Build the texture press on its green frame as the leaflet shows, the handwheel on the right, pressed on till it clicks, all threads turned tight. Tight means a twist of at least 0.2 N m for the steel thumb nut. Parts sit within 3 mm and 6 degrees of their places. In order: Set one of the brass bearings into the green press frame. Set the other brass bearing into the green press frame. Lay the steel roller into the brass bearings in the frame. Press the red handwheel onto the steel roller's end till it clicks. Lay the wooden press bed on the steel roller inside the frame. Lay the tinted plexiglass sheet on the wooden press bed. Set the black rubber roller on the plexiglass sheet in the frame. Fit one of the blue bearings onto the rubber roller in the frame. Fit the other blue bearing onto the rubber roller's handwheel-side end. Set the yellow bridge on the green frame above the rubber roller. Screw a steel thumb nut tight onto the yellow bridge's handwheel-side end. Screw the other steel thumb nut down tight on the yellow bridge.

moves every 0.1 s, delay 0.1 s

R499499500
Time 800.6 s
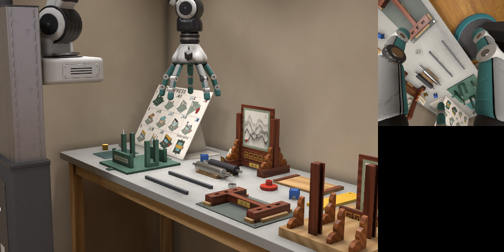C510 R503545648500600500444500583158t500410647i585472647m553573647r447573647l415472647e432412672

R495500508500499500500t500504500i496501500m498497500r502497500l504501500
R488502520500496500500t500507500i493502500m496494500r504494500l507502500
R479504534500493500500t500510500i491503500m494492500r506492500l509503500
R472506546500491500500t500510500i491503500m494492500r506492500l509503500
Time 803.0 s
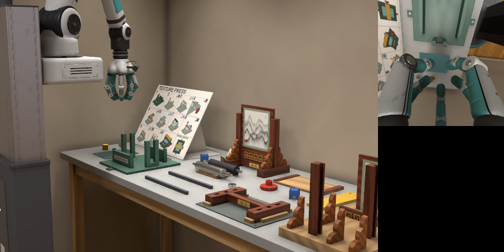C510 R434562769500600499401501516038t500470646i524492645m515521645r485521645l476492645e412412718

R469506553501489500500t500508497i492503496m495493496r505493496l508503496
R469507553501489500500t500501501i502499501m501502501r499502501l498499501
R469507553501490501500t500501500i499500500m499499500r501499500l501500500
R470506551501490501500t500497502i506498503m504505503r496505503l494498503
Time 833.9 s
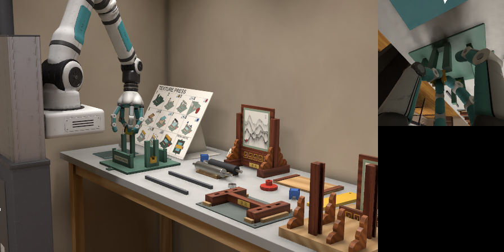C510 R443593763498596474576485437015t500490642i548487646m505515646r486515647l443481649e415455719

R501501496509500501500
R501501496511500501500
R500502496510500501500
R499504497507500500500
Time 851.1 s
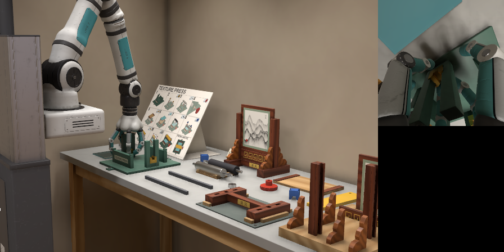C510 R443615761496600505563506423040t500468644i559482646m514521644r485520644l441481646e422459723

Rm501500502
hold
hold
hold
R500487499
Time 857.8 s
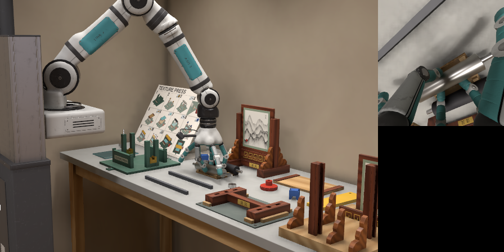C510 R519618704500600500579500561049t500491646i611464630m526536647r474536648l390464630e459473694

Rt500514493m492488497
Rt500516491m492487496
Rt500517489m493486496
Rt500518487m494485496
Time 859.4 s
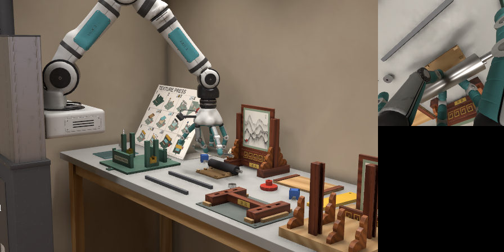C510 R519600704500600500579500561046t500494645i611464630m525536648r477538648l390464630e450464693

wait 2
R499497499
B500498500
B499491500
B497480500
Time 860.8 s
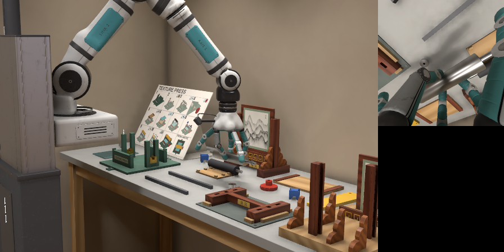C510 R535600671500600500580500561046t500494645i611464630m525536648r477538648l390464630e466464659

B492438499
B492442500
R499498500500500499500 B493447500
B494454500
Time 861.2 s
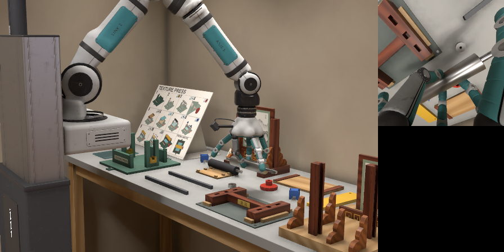C510 R548600646499600500580501560046t500494645i611464630m525536648r477538648l390464630e478464635

B495462499
B496472500
B498482500
hold
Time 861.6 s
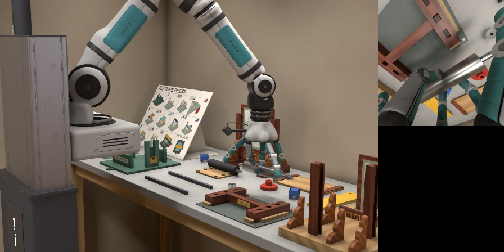C510 R556600630500600500580500560046t500494645i611464630m525536648r477538648l390464630e486464618

R498497501
hold
hold
hold
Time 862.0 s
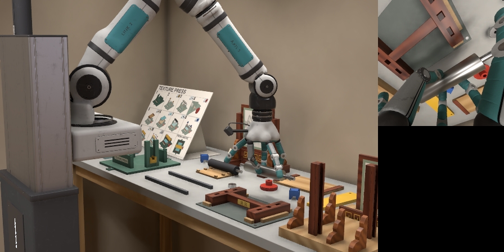C510 R556600630500600500580500561046t500494645i611464630m525536648r477538648l390464630e486464618

hold
hold
hold
R490492509
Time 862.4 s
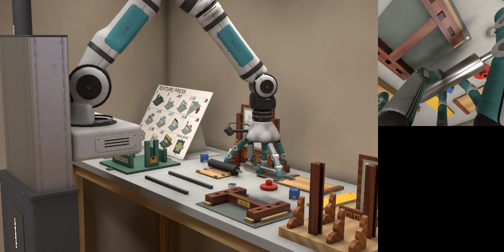C510 R556600629500600500580500560046t500494645i611464630m525536648r477538648l390464630e486464618

R480486520
R471480529
R467478533501500499500
R466477535
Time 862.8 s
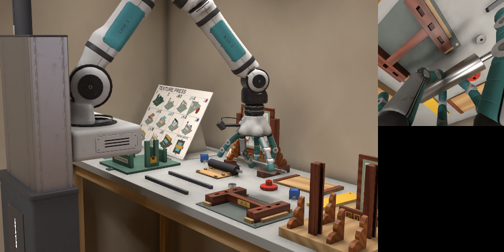C510 R549595637500600500580500560046t500494645i611464630m525536648r477538648l390464630e479460621

R466477535
R465478535
R465479535501501500500
R465481536
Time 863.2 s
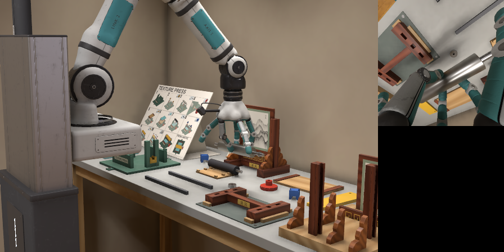C510 R535587652501600500580499560046t500494645i611464630m525536648r477538648l390464630e466453624

R465483536501500500500
R464485536
R464487537501500500500
R464489538
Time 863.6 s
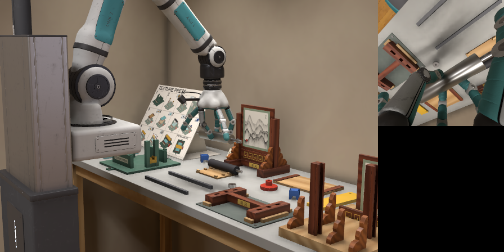C510 R520580668502600500580498560046t500494645i611464630m525536648r477538648l390464630e455450625

R463492537
R463494537502500500500
R463496537
R463497537
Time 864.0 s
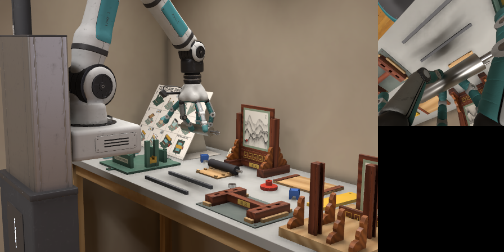C510 R504577685502600501580497560046t500494645i611464630m525536648r477538648l390464630e449449627

R464498537501500500500
R464498538
R464498538
R463497538
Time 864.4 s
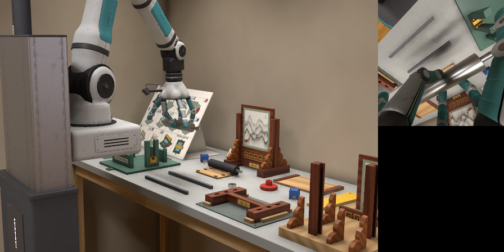C510 R486577704503600501580497560046t500494645i611464630m525536648r478538648l390464630e446451635

R463497537502500500500
R464498537
R464498537
R464499538501501500500
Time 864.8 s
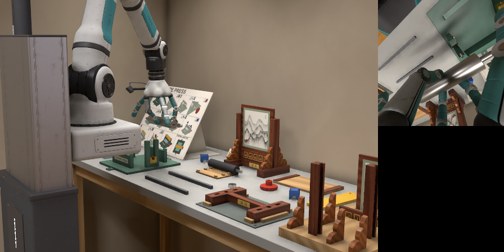C510 R473577719503600503580496559046t500494645i611464630m525536648r478538648l390464630e444452641

R464500538
R464504536
R467509533
R478516521502500499500
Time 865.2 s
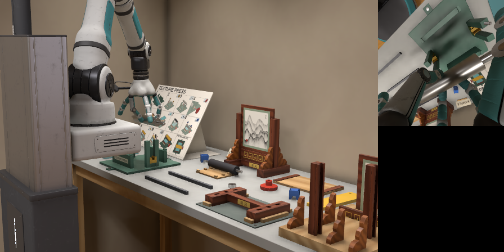C510 R457579736503600502581496559046t500494645i611464630m525536648r478538648l390464630e441457652

R490519509
R498512501
hold
hold
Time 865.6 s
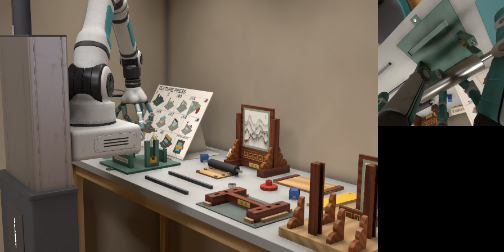C510 R451586743504600504581494559046t500494645i611464630m525535648r478538648l390464630e439461659

hold
R500509498
R500521497500500501500
R500530497
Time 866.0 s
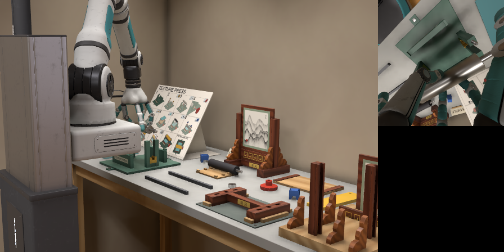C510 R451588742504600504581494559046t500494645i611464630m525535648r478538648l390464630e440462660

R500532499
R500533498
R500532498
R500524498
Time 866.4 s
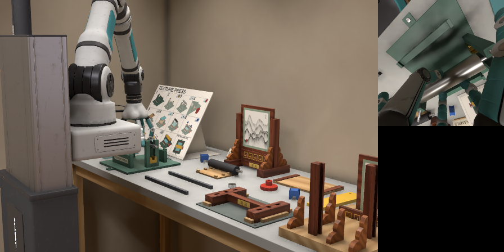C510 R452603742503600503581496559046t500494645i611464630m525535648r478538648l390464630e441468668

R500516499
R500510499
R500507499
hold
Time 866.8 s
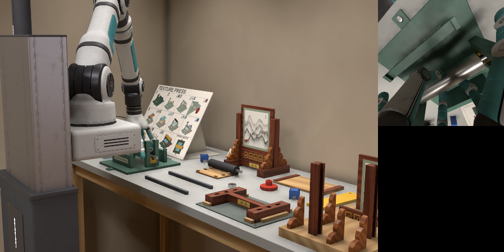C510 R452612742503600503581496559046t500495645i611464630m525536648r478538648l390464630e442473673

R499499499
hold
hold
Rt500490502m508511500r492511500
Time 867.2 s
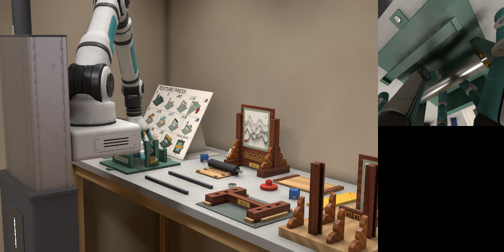C510 R451613742503600504581495558046t500495645i611464630m525536648r477538648l390464630e442473673

Rt500490500
Rt500490500m509513501r491513501
R500500498t500492501m507509499r493508499
Rt500498502m502502499r496501499
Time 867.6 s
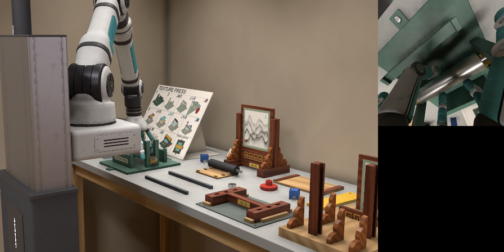C510 R451613742503600504581495559071t500485645i611464630m533547649r469549649l390464630e441473673

Rt500501501m500498498r498497498
R500499499t500503500r500496499
hold
hold
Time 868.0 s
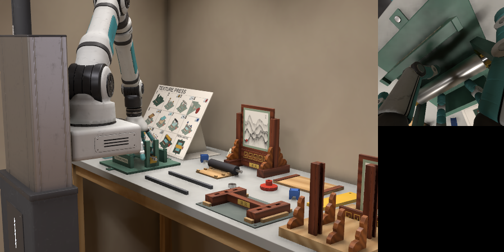C510 R452613742503600504581495559071t500485646i611464630m534546647r467547647l390464630e442473673

Rt500501500
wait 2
R500486499
R500471499
R500459499
R500456498
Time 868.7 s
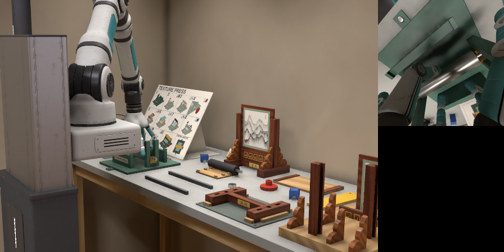C510 R452608742503600504581495559070t500486646i611464630m534546647r467547647l390464630e441470670

R500462499
R499472499
R499485499
R500494499
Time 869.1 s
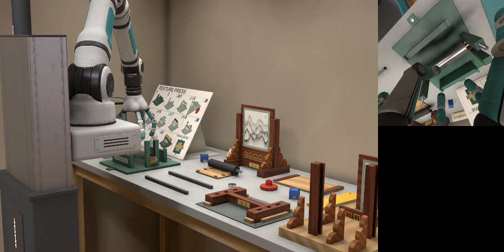C510 R452592742503600504581495559070t500486646i611464630m534546647r467547647l390464630e440463662

hold
hold
Rt500490500i494502505m508511500r491511500l505502505
Rt500491498i488504509r490512499l511504508
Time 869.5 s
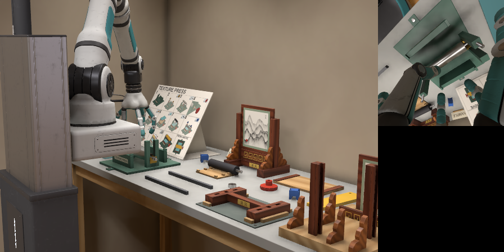C510 R452591742503600504581495559070t500486646i611464630m534546647r467547647l390464630e440463661

Rt500489499i486504510m507510499r491511499l514505510
Rt500485501i485504509m505507500r494508499l515505509
Rt500482502i485505508m504506500r496506500l515505508
Rt500481502i484505507m504505500r497505500l516505507
